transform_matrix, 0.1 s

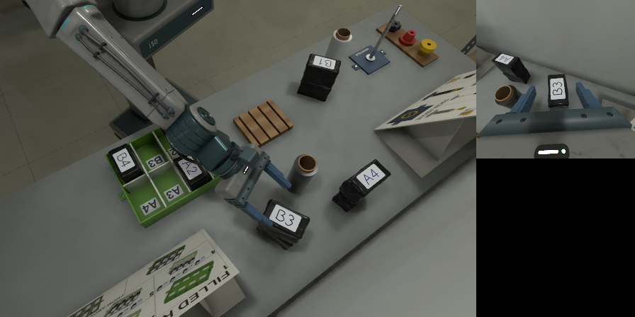R 751 -265 192, 79 15 -59, 18 -98 -1, 80. Camera 792 -460 741, -26 37 -89, 78 62 3
matrix: 0.583 0.181 0.792 0.751 0.101 -0.983 0.150 -0.265 0.806 -0.008 -0.592 0.192; gripper: 0.080

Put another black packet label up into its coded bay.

matrix: 0.581 0.178 0.794 0.754 0.100 -0.984 0.147 -0.264 0.808 -0.006 -0.590 0.193
